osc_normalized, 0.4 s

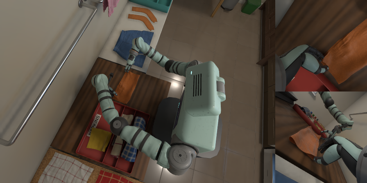R 480 -266 33, 9 39 -92, 14 91 40, 23, tips 13 22 104, 17 57 105, 3 57 106. L 504 -49 35, -76 0 -65, -65 1 76, 25, tips 13 -20 104, 18 -58 105, 3 -58 105. Base. Camera 315 278 1024, 4 -38 -92, -95 -31 8

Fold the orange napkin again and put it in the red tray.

[0.038, -0.117, 0.057, 0.000, 0.000, 0.000, 0.44, 0.000, 0.000, 0.000, 0.000, 0.000, 0.000, 0.000, 0.000, 0.000, 0.122, 0.018, 0.046, 0.002, -0.134, 0.000, 0.39, 0.000, 0.000, 0.000, 0.000, 0.000, 0.000, 0.000, 0.000, 0.000, 0.000, 0.000, 0.000]
